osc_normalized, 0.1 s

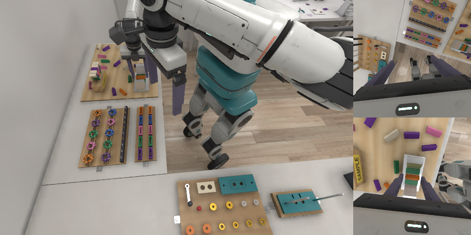R 368 -271 911, 0 0 -100, -90 43 0, 61. L 423 123 1168, 0 0 -100, 0 -100 0, 128. Base. Camera 569 419 1532, -30 -47 -83, -86 52 2

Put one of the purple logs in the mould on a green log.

[0.014, -0.001, 0.080, 0.000, -0.001, -0.065, 0.04, 0.000, 0.000, 0.000, 0.000, 0.000, 0.000, -1.00, 0.000, 0.000, 0.000]
